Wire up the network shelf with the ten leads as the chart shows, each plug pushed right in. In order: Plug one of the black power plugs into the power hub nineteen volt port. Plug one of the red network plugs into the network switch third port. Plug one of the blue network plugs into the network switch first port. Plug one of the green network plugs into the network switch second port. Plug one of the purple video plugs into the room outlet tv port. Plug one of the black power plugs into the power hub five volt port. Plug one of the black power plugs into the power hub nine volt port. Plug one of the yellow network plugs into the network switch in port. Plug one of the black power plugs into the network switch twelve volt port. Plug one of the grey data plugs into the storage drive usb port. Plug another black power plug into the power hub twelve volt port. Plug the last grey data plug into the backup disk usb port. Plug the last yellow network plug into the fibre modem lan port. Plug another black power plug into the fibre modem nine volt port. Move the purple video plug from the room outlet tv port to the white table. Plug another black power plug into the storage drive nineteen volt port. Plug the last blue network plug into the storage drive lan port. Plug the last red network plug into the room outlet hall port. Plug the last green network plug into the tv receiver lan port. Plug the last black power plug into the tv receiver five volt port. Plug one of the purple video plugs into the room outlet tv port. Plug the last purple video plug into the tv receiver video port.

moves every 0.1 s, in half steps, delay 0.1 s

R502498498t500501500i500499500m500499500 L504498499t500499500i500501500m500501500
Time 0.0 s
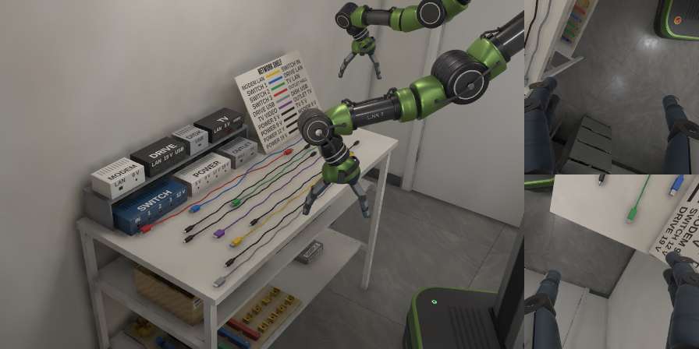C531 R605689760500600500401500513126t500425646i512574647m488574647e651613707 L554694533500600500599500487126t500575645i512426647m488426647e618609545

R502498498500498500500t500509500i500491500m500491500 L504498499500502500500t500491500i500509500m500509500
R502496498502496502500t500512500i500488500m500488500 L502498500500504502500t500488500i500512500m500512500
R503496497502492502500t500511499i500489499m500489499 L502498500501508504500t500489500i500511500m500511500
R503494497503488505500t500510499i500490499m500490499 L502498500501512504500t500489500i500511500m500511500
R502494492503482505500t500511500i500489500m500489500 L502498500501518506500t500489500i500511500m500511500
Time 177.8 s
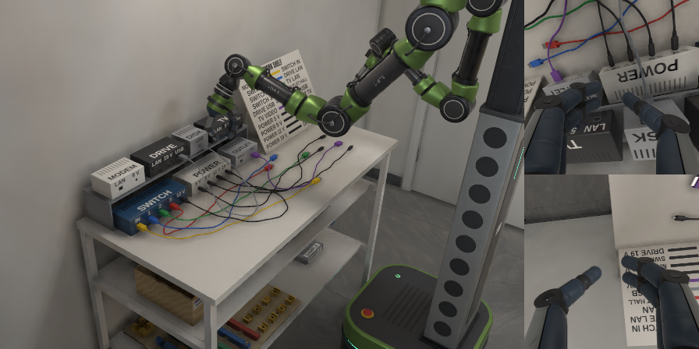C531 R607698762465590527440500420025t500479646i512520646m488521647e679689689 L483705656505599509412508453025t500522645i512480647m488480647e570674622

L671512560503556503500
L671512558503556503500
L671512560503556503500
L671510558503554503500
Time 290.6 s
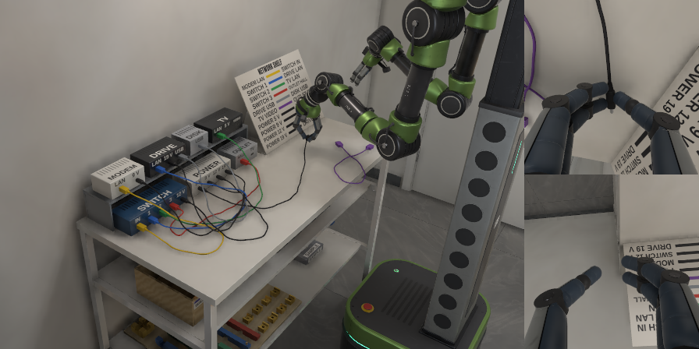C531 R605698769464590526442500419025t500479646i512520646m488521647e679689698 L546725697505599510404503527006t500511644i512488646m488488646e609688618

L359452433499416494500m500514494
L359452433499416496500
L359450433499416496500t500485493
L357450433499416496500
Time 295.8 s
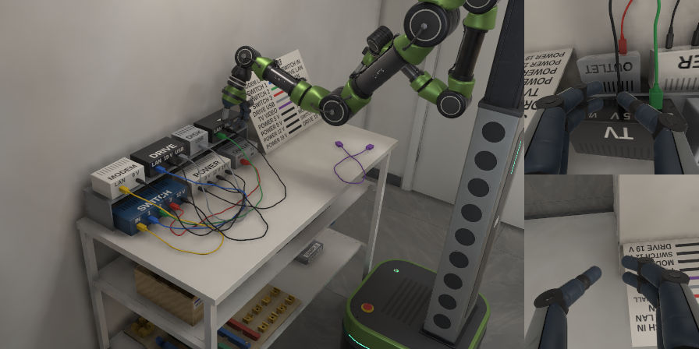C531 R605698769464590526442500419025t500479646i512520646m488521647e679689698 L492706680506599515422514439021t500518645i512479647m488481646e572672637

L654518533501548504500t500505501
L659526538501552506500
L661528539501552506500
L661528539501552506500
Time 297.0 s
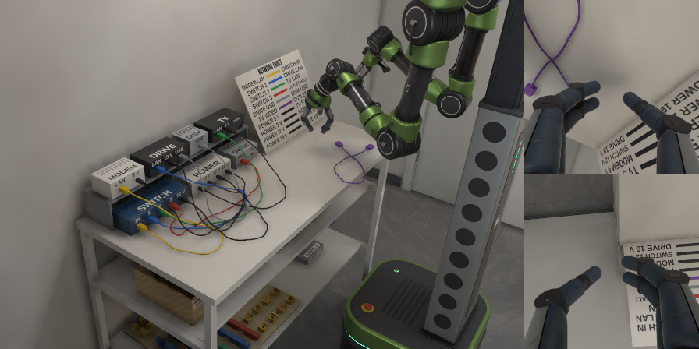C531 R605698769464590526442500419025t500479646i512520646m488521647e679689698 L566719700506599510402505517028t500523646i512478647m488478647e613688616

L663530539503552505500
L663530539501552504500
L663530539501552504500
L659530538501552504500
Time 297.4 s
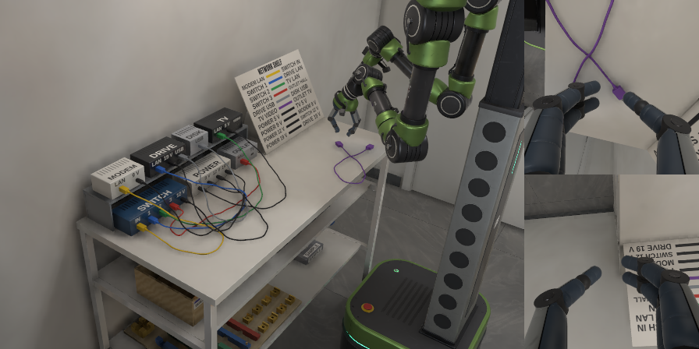C531 R605698769464590526442500419025t500479646i512520646m488521647e679689698 L588723706506599508409502540028t500523646i512478647m488478647e616689612

L638536534502546502500
L611540525502538502500
L570540516502524500500
L537534508
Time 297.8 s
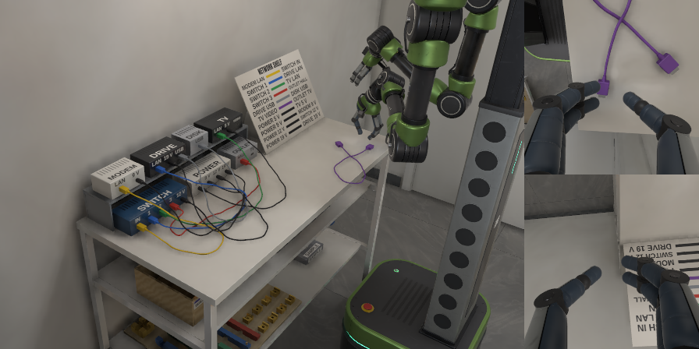C531 R605698769464590526442500419025t500479646i512520646m488521647e679689698 L610730711505600507422499562028t500523646i512478647m488478647e617689611

L516524502500506498500
hold
hold
L500500498
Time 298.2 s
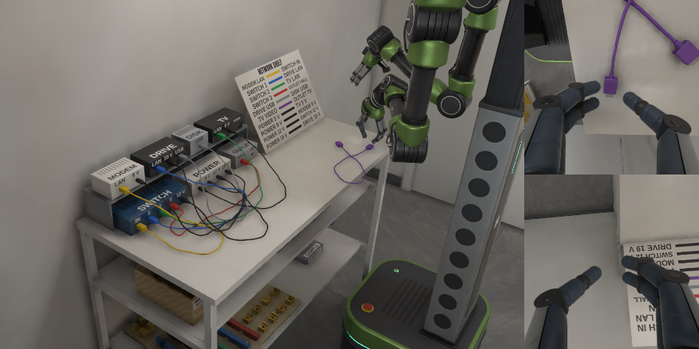C531 R605698769464590526442500419025t500479646i512520646m488521647e679689698 L612733712506600507424500564028t500523646i512478647m488478647e617689611

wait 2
L500514498
L498528498500500502500
L498540498
L500542498
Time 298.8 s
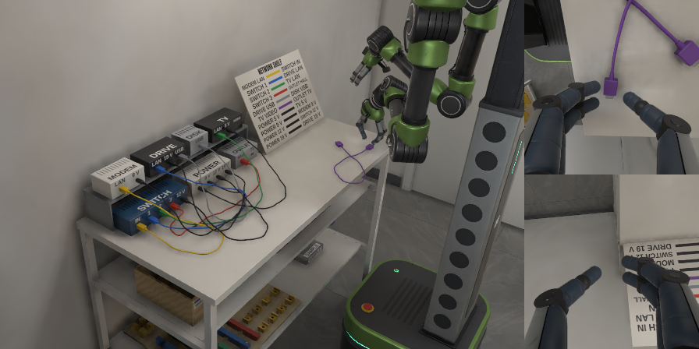C531 R605698769464590526442500419025t500479646i512520646m488521647e679689698 L612735712505600507424500564028t500523646i512478647m488478647e617689611

L500538498
L502532498t500496500i500505500m500504500
L500520498t500495500i500506500m500505500
Lt500495500i500506500m500505500
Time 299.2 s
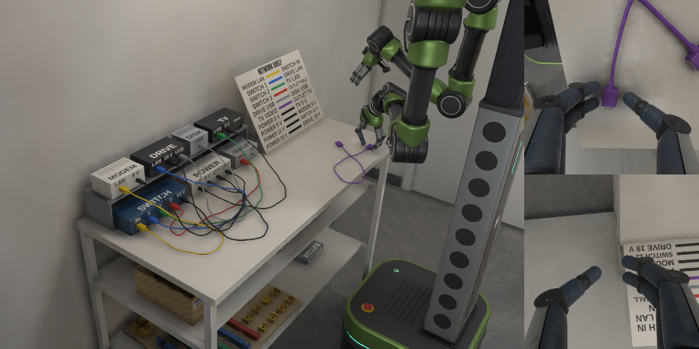C531 R605698769464590526442500419025t500479646i512520646m488521647e679689698 L612741712505600507424499564025t500521646i512480647m488479647e617689611

L500506498t500495500i500506500m500505500
Lt500495500m500505500
Lt500500499i500506500m500500499
Lt500496498i500504499m500503499
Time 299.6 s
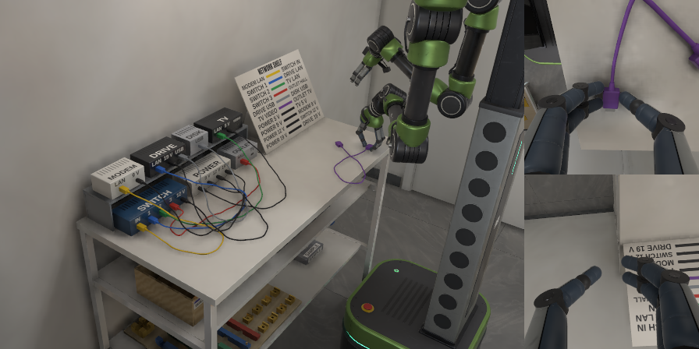C531 R605698769464590526442500419025t500479646i512520646m488521647e679689698 L612741712505600507424500564018t500517646i512482647m488483647e617689611

Lt500489496i500508497m500508497
Lt500483493i500513495m500513495
Lt500483493i500514495m500514495
L498502498500500500500
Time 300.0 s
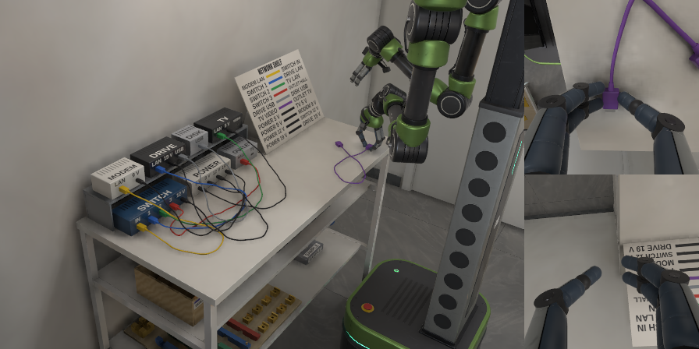C531 R605698769464590526442500419025t500479646i512520646m488521647e679689698 L612741712505600507424500564015t500516645i512483646m488483646e617689611

L498490498500498500500t500485494m500514495
L493474496500492500500i500513496
L462456485500478500500t500489496i500507498m500513496
L424448474500462500500t500490496i500506498m500510497
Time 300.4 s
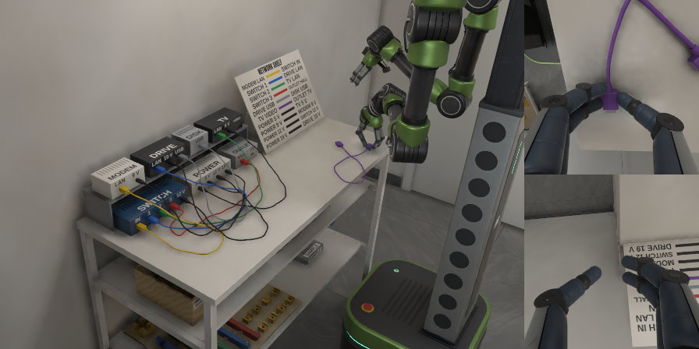C531 R605698769464590526442500419025t500479646i512520646m488521647e678689698 L611740712505600507422500563012t500514644i512487645m488483646e617689611

L384452461500448500500
L359458453500440500500
L346464448500436502500t500488495i500508497m500512496
L340464447500434502500t500487494i500509496m500513495
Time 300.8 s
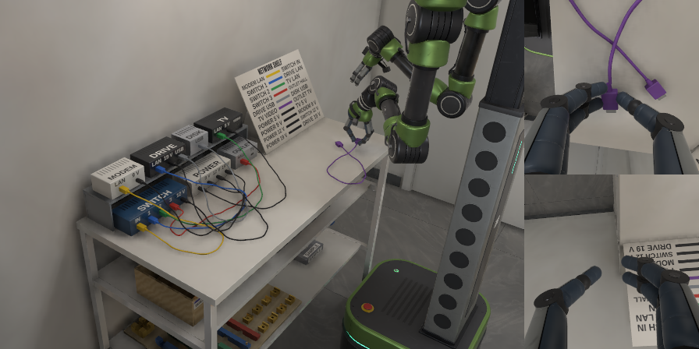C531 R605698769464590526442500419025t500479646i512520646m488521647e679689698 L597733707504600508410500544013t500514644i512486646m488483647e616689610

L346448446500432502500t500485494i500510496m500514495
L352434446500430500500
L355442444500428498500
L351464441500426498500
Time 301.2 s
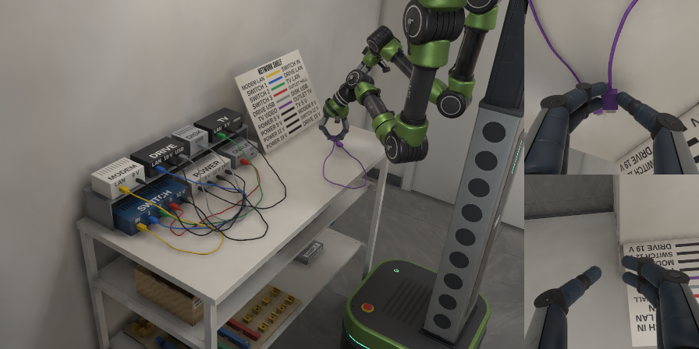C531 R605698769464590526442500419025t500479646i512520646m488521647e679689698 L570725698501600509400501504012t500514644i512487646m488483647e614688613

L348496439500426498500
L344520438500428498500
L342534435500430498500
L342540435500430498500
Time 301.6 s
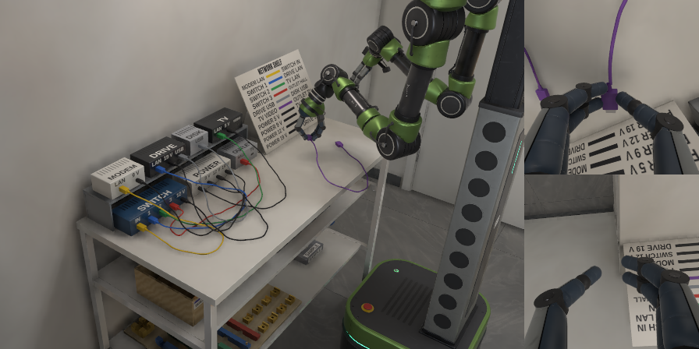C531 R605698769464590526442500419025t500479646i512520646m488521647e679689698 L549723689500600510405503470012t500514644i512487646m488483647e610688618

L342542437500430498500
L347544443500434498500
L369544464500446498500
L396542489500462500500
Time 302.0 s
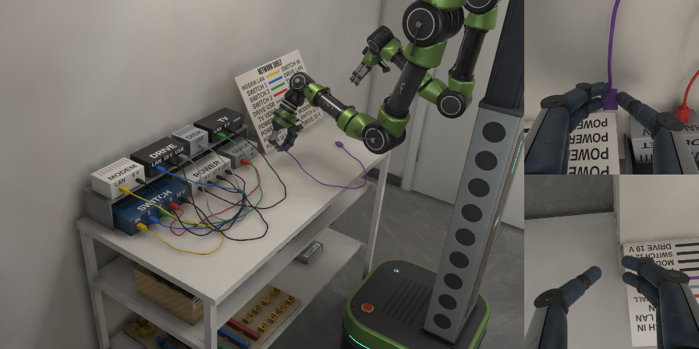C531 R605698769464590526442500419025t500479646i512520646m488521647e679689698 L522731679498599510425505434012t500514644i512487646m488483647e596684626

L429534506500478500500
L456524513500488502500
L477514509
Lt500488495i500508497m500513496
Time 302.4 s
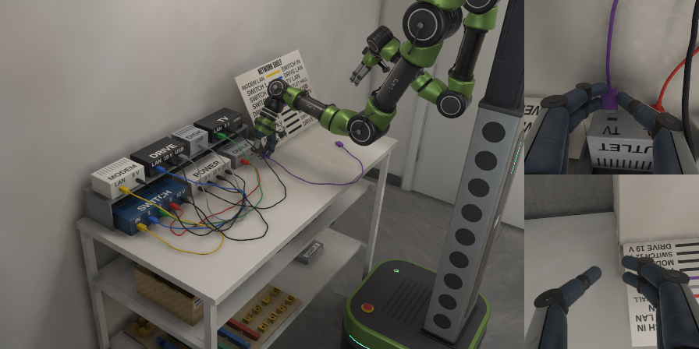C531 R605698769464590526442500419025t500479646i512520646m488521647e679689698 L511736679498599510434506425012t500514644i512487646m488483647e589682630

L498502502t500491497i500506498m500511497
hold
Lt500490496m500511496
Li500507498
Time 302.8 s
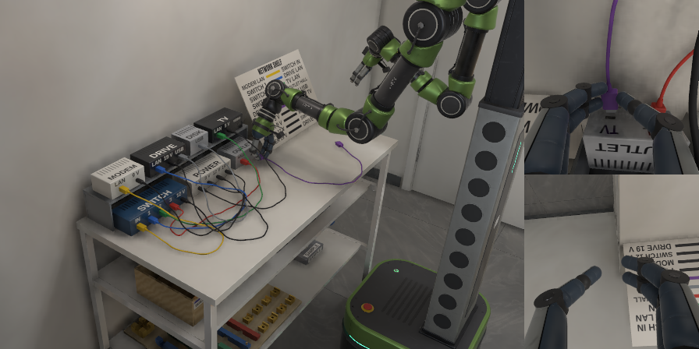C531 R605698769464590526442500419025t500479646i512520646m488521647e679689698 L509737679497599510434505425013t500514645i512486646m488483647e588681631

L500498500
L496498501502508500500
L493498503504514501500
L491498504504514501500
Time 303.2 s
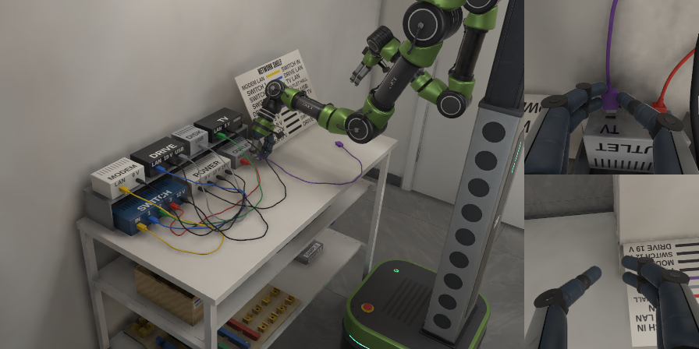C531 R605698769464590526442500419025t500479646i512520646m488521647e679689698 L509737680497599510434505425012t500514644i512486646m488483647e588681631

L490500506
L490498508
L490498508
L490498508
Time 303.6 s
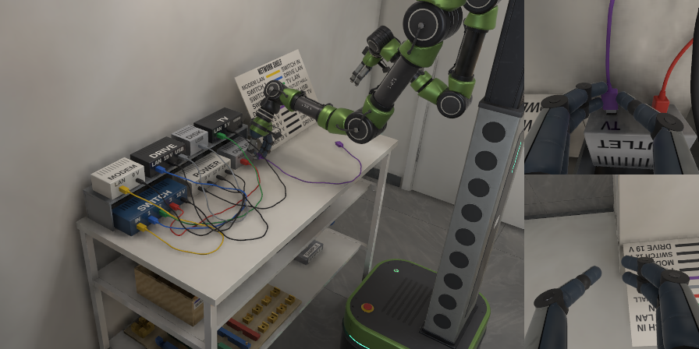C531 R605698769464590526442500419025t500479646i512520646m488521647e679689698 L507737681497599512429506429012t500514644i512486646m488483647e587681631

L488500508
L488498509t500488495i500509496m500512495
L485498511t500487494i500510496m500514495
L485498511t500485494i500511496m500515495
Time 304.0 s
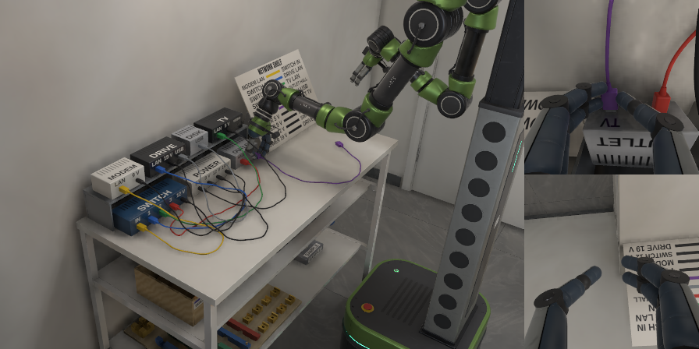C531 R605698769464590526442500419025t500479646i512520646m488521647e679689698 L506737681498599511429506430012t500514644i512486646m488483647e586680632

L483498512
L480498514502500502500
L483498512
L480498516
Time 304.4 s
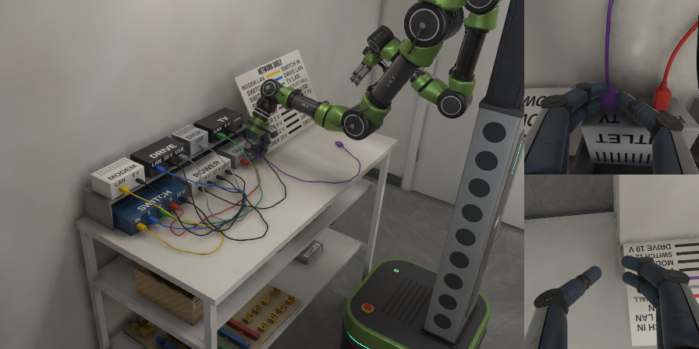C531 R605698769464590526442500419025t500479646i512520646m488521647e679689698 L505737682498599511429506430012t500513644i512486646m488482647e585679634

L478498517
L475498521
L500500502502500502500
hold
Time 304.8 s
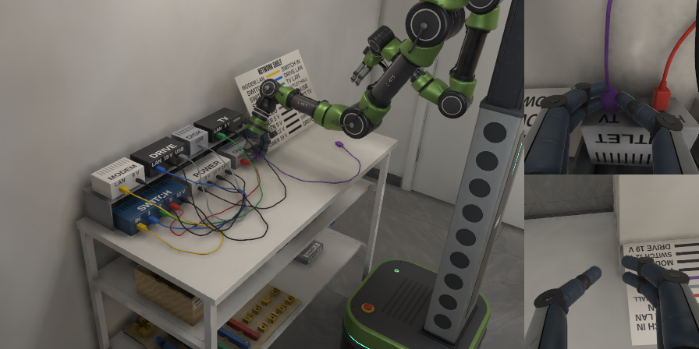C531 R606698768464589526442500419025t500479646i512520646m488521647e679689698 L505737682499599510429506430012t500513644i512485646m488482647e584678634

hold
hold
hold
hold
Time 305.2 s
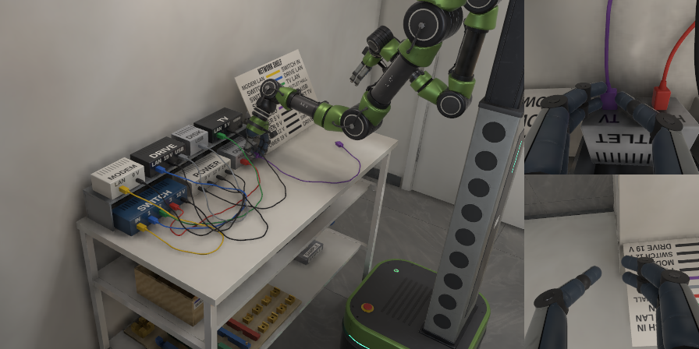C531 R605698769464590526442500419025t500479646i512520646m488521647e678689698 L505737682499599510429506430012t500513644i512486646m488482647e585679633

L499498504502498502500t500488495i500510496m500514495
Lt500497498i500503498m500507497
L502500502t500507501i500495500m500499499
L502498500t500510502i500492501m500496500
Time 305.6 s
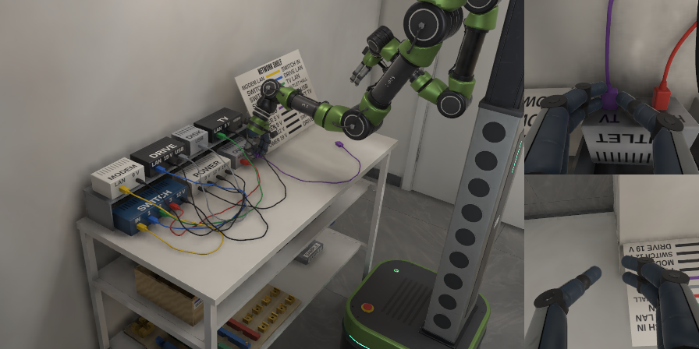C531 R605698769464590526442500419025t500479646i512520646m488521647e679689698 L505737682498599511429506430014t500515644i512486645m488482647e585679633

L504492499t500510502i500491502m500496500
L508486500t500505501i500491502m500497500
L518474500t500501500i500494501
L530466503i500499500
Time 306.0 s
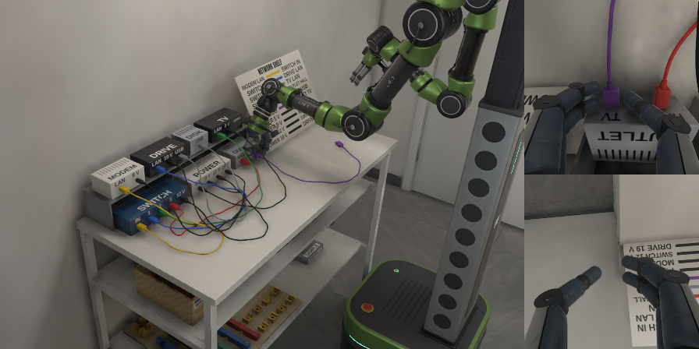C531 R605698769464590526442500419025t500479646i512520646m488521647e679689698 L506736682497599511429506430029t500524646i512476647m488478647e586680633

L550460514i500501500
L574460527500502500500
L605468544500508502500
L631474556500516502500
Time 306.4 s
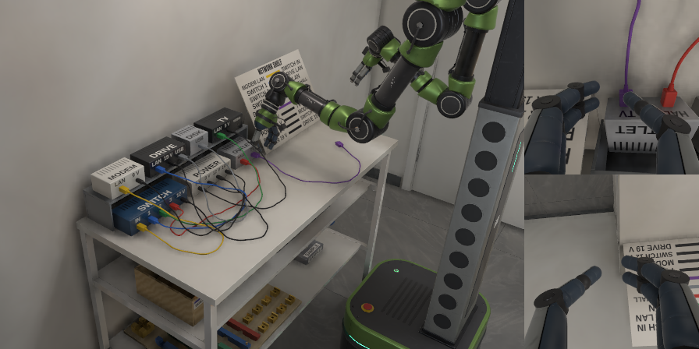C531 R605698769464590526442500419025t500479646i512520646m488521647e679689698 L514730685497599511429506430029t500523646i512477647m488478647e589681632

L650480563498520502500
L657482567498524502500
L661488566497524503500
L662494564497522503500
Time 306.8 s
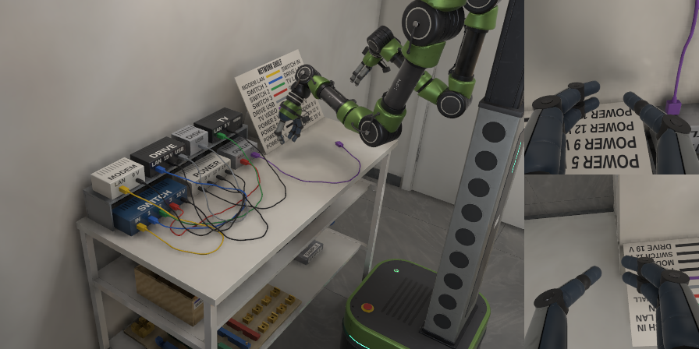C531 R605698769464590526442500419025t500479646i512520646m488521647e679689698 L539727697496599510421503439029t500523646i512477647m488478647e602685630

L664498564498522502500
L664502562498520502500
L664504562500520502500
L661508559500518502500
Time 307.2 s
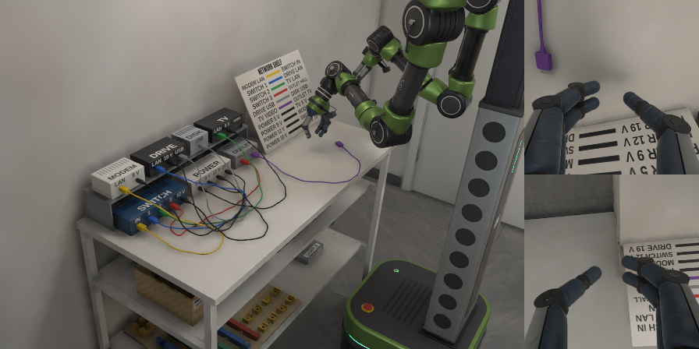C531 R605698769464590526442500419025t500479646i512520646m488521647e679689698 L561727706495599509415501447029t500523646i512477647m488478647e607685630

L642516551500516500500
L615524543498514500500
L576530528
L540530513
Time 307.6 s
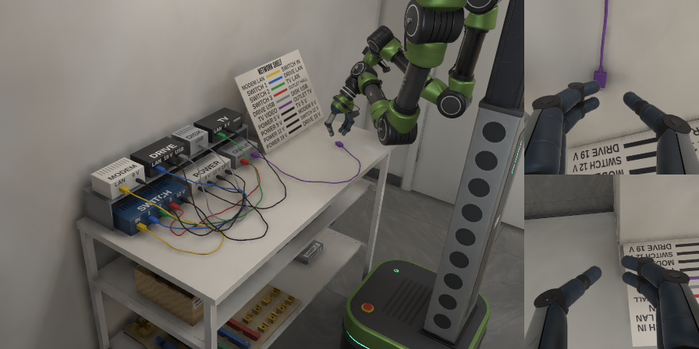C531 R605698769464590526442500419025t500479646i512520646m488521647e679689698 L584730715495600508411499455029t500523646i512477647m488478647e613685633

L516522504
hold
hold
hold
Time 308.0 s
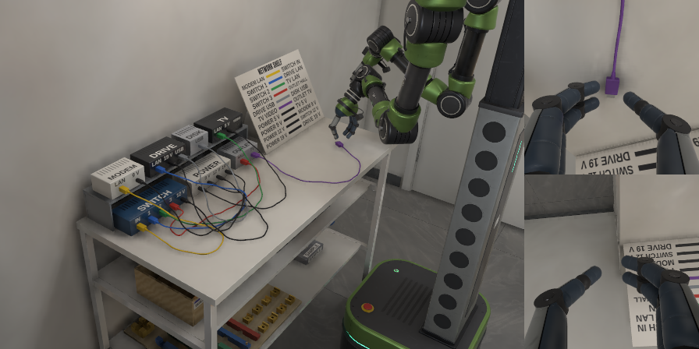C531 R605698769464590526442500419025t500479646i512520646m488521647e679689698 L586733716495600508410500456029t500523646i512477647m488478647e614685633

hold
L498512498500502498500
L497526497498502498500
L497538495
L497540497
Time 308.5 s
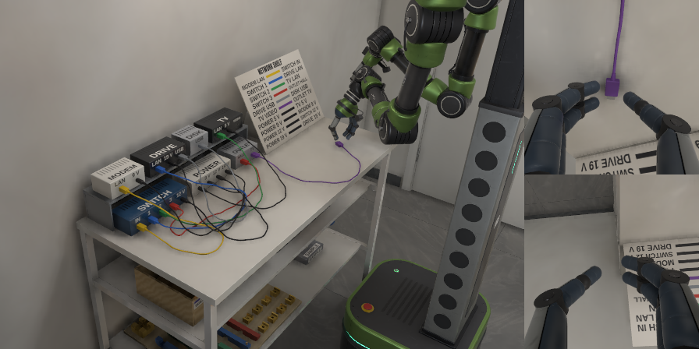C531 R605698769464590526442500419025t500479646i512520646m488521647e679689698 L586735716496600508410500457029t500523646i512477647m488478647e614685633

L499536496
L500530498t500495500i500505500m500505500
L500520498t500494500i500506500
Lt500494500i500506500m500505500
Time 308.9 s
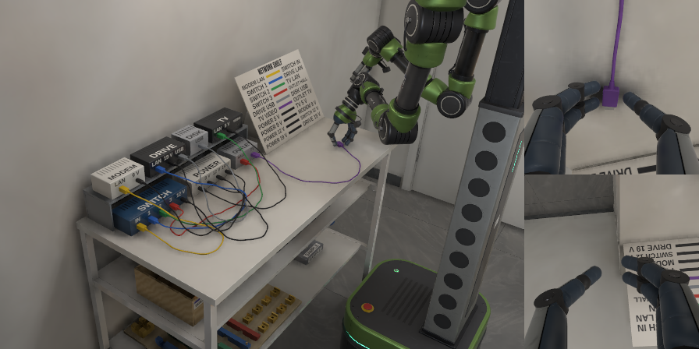C531 R605698769464590526442500419025t500479646i512520646m488521647e679689698 L585741715497600508410500457027t500522646i512478647m488478647e613685633

Lt500494500i500506500m500506500
Lt500497500i500506500m500503500
Lt500500499m500500499
Lt500494498i500504499m500505498
